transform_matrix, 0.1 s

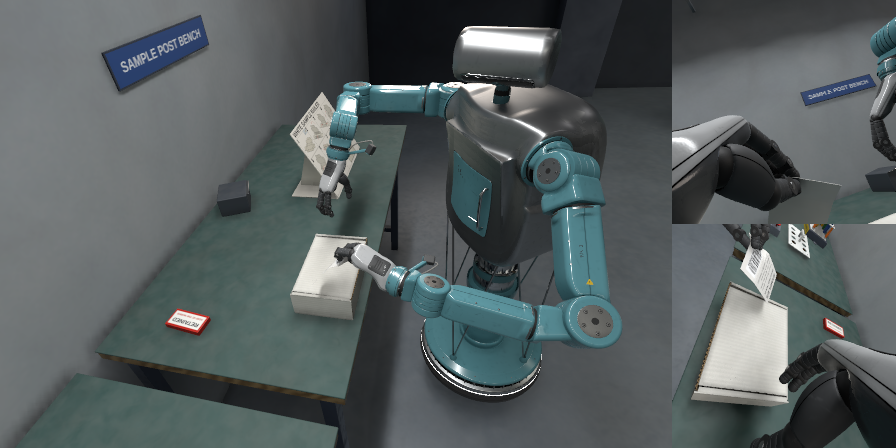R 506 -88 980, -18 -11 -98, 84 50 -22, 67, tips 15 6 125, 21 88 125, 4 88 125. L 552 157 1000, 40 -77 -49, -59 20 -79, 0, tips 16 -42 124, 21 -52 125, 4 -54 125. Base. Camera 677 800 1604, -14 -78 -61, -96 25 -10
right matrix: -0.515 0.837 -0.183 0.506 0.857 0.503 -0.114 -0.088 -0.003 -0.216 -0.976 0.980; gripper: 0.067; thumb: 0.015 0.006 0.125; index: 0.021 0.088 0.125; middle: 0.004 0.088 0.125
left matrix: -0.703 -0.587 0.400 0.552 -0.604 0.196 -0.773 0.157 0.375 -0.785 -0.492 1.000; gripper: 0.000; thumb: 0.016 -0.042 0.124; index: 0.021 -0.052 0.125; middle: 0.004 -0.054 0.125
base: 0.000 0.000 0.000

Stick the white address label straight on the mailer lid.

right matrix: -0.538 0.820 -0.195 0.514 0.843 0.522 -0.127 -0.097 -0.002 -0.233 -0.973 0.980
left matrix: -0.776 -0.557 0.296 0.543 -0.507 0.271 -0.818 0.105 0.375 -0.785 -0.492 0.998; thumb: 0.019 -0.050 0.121; index: 0.021 -0.046 0.122; middle: 0.005 -0.053 0.124
